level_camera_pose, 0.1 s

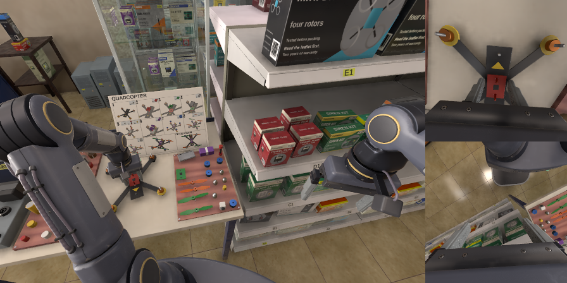R 276 396 199, 0 100 0, -97 0 23, 110. L -329 663 421, 0 100 0, -92 0 -40, 49. Base. Camera 701, 0 72 70, 100 0 0
R569599300500600500403500523110 L418666355500600500408500460049 B500500500

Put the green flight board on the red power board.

L421660356500600500408500462052
